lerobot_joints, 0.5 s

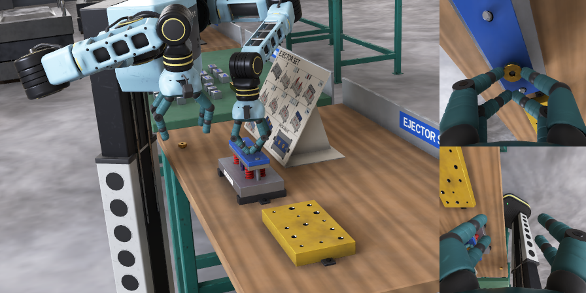R joints 99 118 -81 129 -75 108 -17, 245 -435 1117, -7 12 -99, -86 -52 0, 70, tips 19 -44 131, 19 43 131, -19 43 131, -19 -43 131. L joints 94 -2 -110 104 -93 66 114, 297 -102 946, 1 -8 -100, 99 14 0, 20, tips 19 18 131, 19 -19 131, -19 -7 127, -19 5 126. Torso joints 775. Base. Camera 702 -1615 1521, -29 90 -34, 96 28 -8
{"right_j1.pos": 99.3, "right_j2.pos": 118.0, "right_j3.pos": -81.3, "right_j4.pos": 129.1, "right_j5.pos": -74.6, "right_j6.pos": 108.1, "right_j7.pos": -16.9, "right_grip.pos": 63, "right_thumb_x.pos": 18.8, "right_thumb_y.pos": -43.5, "right_thumb_z.pos": 130.5, "right_index_x.pos": 18.6, "right_index_y.pos": 43.0, "right_index_z.pos": 131.0, "right_middle_x.pos": -18.6, "right_middle_y.pos": 42.8, "right_middle_z.pos": 131.0, "right_ring_x.pos": -18.6, "right_ring_y.pos": -42.9, "right_ring_z.pos": 130.9, "left_j1.pos": 93.9, "left_j2.pos": -2.1, "left_j3.pos": -109.8, "left_j4.pos": 104.1, "left_j5.pos": -93.1, "left_j6.pos": 65.6, "left_j7.pos": 114.4, "left_grip.pos": 18, "left_thumb_x.pos": 18.9, "left_thumb_y.pos": 17.6, "left_thumb_z.pos": 130.6, "left_index_x.pos": 18.6, "left_index_y.pos": -18.6, "left_index_z.pos": 130.9, "left_middle_x.pos": -18.6, "left_middle_y.pos": -6.9, "left_middle_z.pos": 126.8, "left_ring_x.pos": -18.6, "left_ring_y.pos": 4.8, "left_ring_z.pos": 126.3, "t1.pos": 774.7, "forward.pos": 0.0, "left.pos": 0.0, "turn_left.pos": 0.0}

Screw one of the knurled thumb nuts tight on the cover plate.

{"right_j1.pos": 99.2, "right_j2.pos": 118.1, "right_j3.pos": -81.6, "right_j4.pos": 129.3, "right_j5.pos": -74.8, "right_j6.pos": 107.8, "right_j7.pos": -16.9, "right_grip.pos": 63, "right_thumb_x.pos": 18.8, "right_thumb_y.pos": -43.7, "right_thumb_z.pos": 130.5, "right_index_x.pos": 18.6, "right_index_y.pos": 43.2, "right_index_z.pos": 131.0, "right_middle_x.pos": -18.6, "right_middle_y.pos": 42.9, "right_middle_z.pos": 131.0, "right_ring_x.pos": -18.6, "right_ring_y.pos": -43.5, "right_ring_z.pos": 130.9, "left_j1.pos": 92.7, "left_j2.pos": -1.6, "left_j3.pos": -109.2, "left_j4.pos": 104.2, "left_j5.pos": -88.5, "left_j6.pos": 67.4, "left_j7.pos": 42.0, "left_grip.pos": 5, "left_thumb_x.pos": 18.9, "left_thumb_y.pos": 7.8, "left_thumb_z.pos": 127.6, "left_index_x.pos": 18.6, "left_index_y.pos": -1.6, "left_index_z.pos": 124.9, "left_middle_x.pos": -18.6, "left_middle_y.pos": -5.1, "left_middle_z.pos": 126.2, "left_ring_x.pos": -18.6, "left_ring_y.pos": 3.2, "left_ring_z.pos": 125.6, "t1.pos": 776.5, "forward.pos": -0.1, "left.pos": -0.1, "turn_left.pos": 0.0}
